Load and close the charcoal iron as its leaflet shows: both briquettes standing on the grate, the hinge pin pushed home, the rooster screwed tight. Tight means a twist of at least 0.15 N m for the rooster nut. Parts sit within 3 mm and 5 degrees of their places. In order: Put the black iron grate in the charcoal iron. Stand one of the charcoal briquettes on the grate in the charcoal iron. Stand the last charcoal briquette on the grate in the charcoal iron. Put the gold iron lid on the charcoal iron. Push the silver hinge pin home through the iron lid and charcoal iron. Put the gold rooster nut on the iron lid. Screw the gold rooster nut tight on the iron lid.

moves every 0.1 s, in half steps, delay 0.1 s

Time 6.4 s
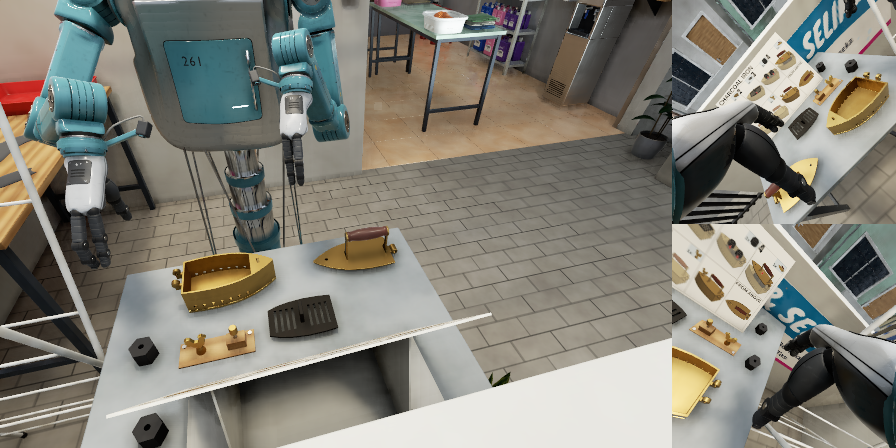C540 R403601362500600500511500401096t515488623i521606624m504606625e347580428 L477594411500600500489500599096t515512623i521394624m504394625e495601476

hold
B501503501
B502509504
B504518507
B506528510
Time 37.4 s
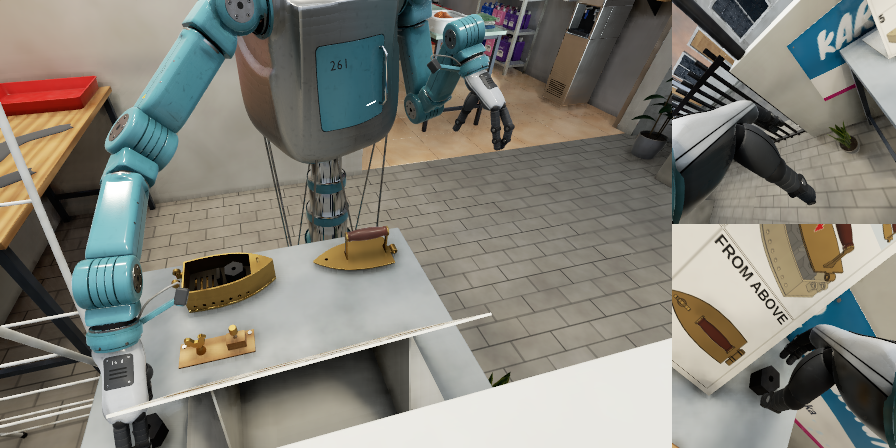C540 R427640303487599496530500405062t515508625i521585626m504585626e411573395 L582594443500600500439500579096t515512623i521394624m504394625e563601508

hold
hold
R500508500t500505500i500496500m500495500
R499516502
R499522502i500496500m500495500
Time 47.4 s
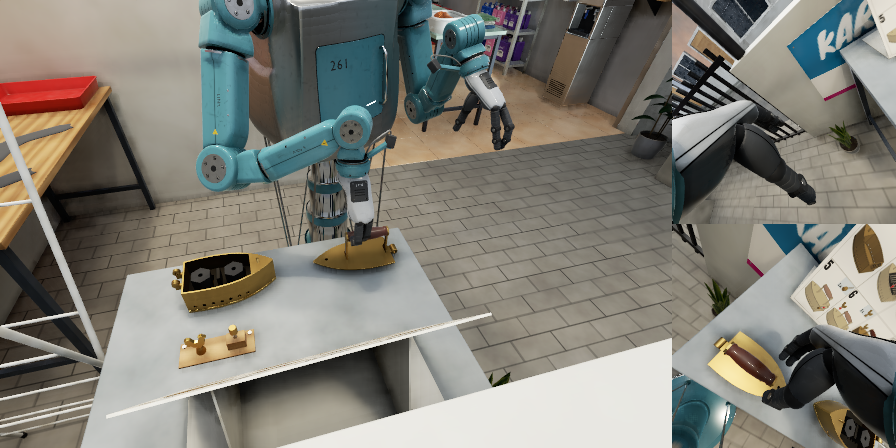C540 R511625399488589543518545412054t515513625i521581625m504581626e443595408 L582594443500600500439500579096t515512623i521394624m504394625e563601508

R510508507
hold
hold
R498510499t500504500i500497500m500497500
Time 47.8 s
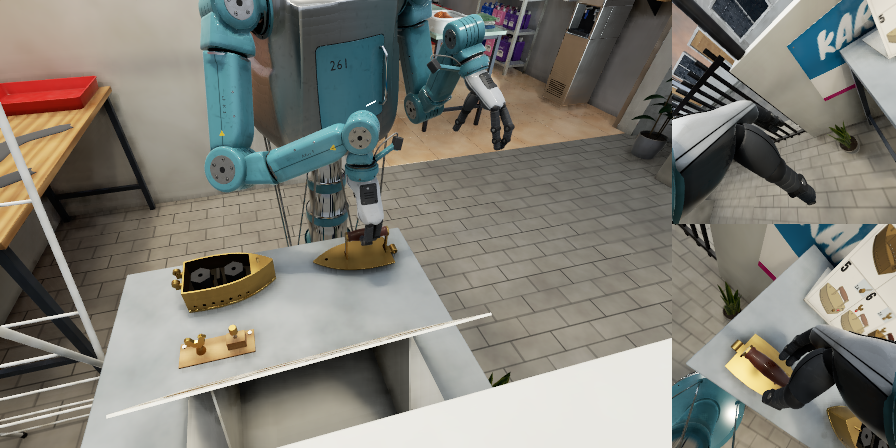C540 R514627402489588546520547414054t515513625i521581625m504581626e445596409 L582594443500600500439500579096t515512623i521394624m504394625e563601508

R498522499t500507500i500495500m500495500
R500532500i500495500m500495500
R500534500t500505500i500495500m500495500
R500532500t500504500i500495500m500495500
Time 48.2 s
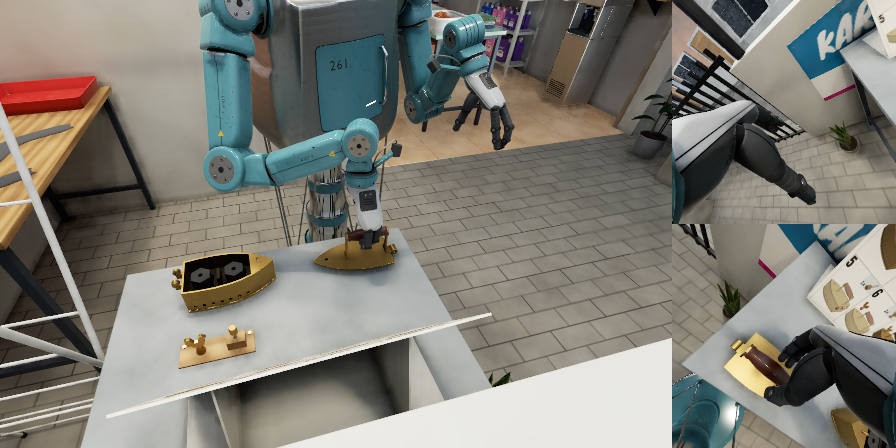C540 R514632402489588546520547414043t515519625i521576625m504577626e444596410 L582594443500600500439500579096t515512623i521394624m504394625e563601508

R500524500t500504500i500495500m500495500
R500514500t500504500i500495500m500495500
Rt500505500i500495500m500495500
Rt500505500i500496500m500495500
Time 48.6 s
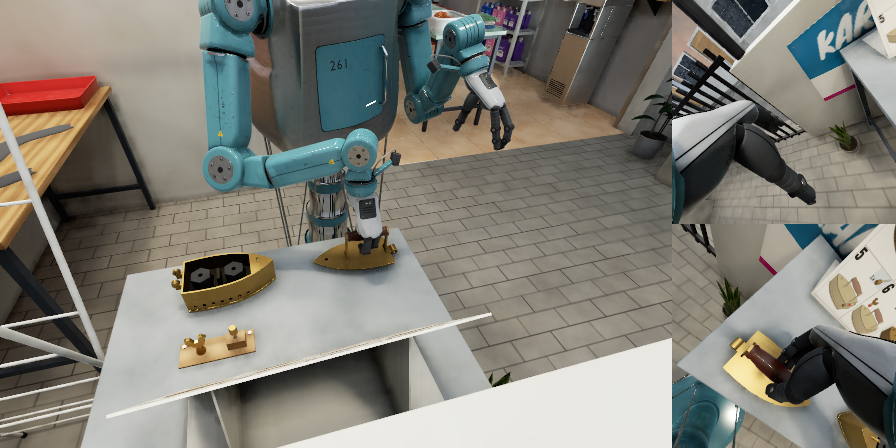C540 R514636402489588546520547414033t515523625i521571625m504571626e443597412 L582594443500600500439500579096t515512623i521394624m504394625e563601508

Rt500505500i500496500m500494500
Rt500505500i500496500m500494500
Rt500500499i500495500m500494500
Ri499500500m500494499
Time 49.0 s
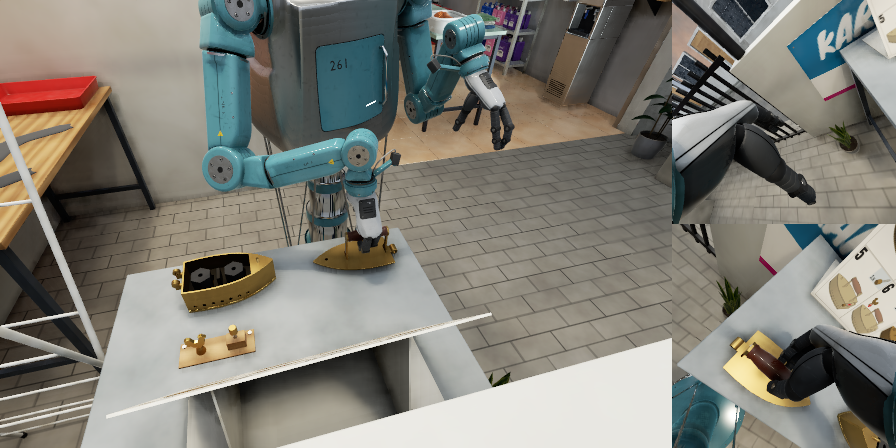C540 R514636402489588546520547414023t515527625i521565626m504563626e443597412 L582594443500600500439500579096t515512623i521394624m504394625e563601508

Rt500507498i500498499m500499499
Rt501513497i500495498m500498498
Rt501517496i500492498m500497498
Rm500496498
Rt501514497m500495498
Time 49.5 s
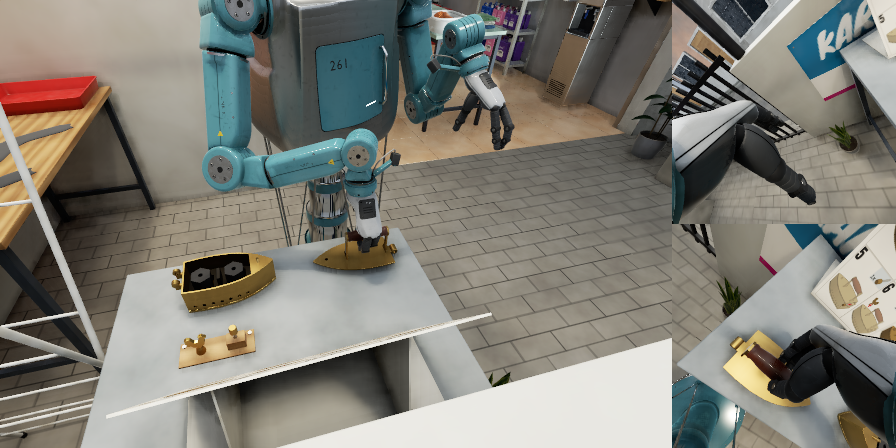C540 R514636402489588546520547414020t515529624i521565625m504563625e443597412 L582594443500600500439500579096t515512623i521394624m504394625e563601508

hold
R499488497500494500500
R498470499500484500500
R491454496501468498500
R479444492499452497500t501512497i499490497
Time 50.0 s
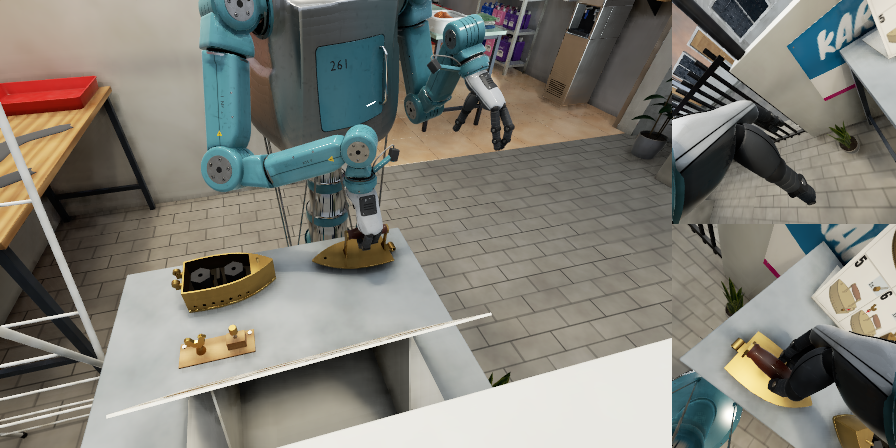C540 R514633402486588545527547416020t516530624i521566626m504564626e443596411 L582594443500600500439500579096t515512623i521394624m504394625e563601508

R466446488499440497500
R456454485501436498500
R452462485501436498500
R449466486499436497500
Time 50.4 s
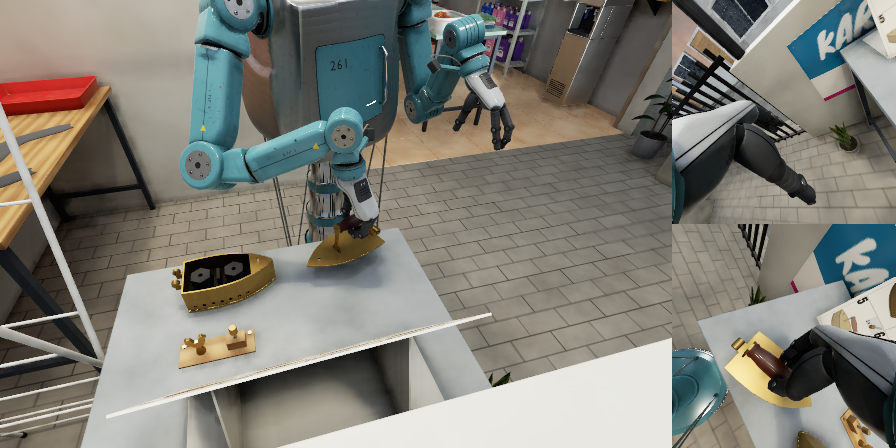C540 R505623399470589535560546435020t516530624i520566626m504564626e436591403 L582594443500600500439500579096t515512623i521394624m504394625e563601508

R447470485499438497500
R444474483499438497500
R441476484499436497500
R441478484499436497500
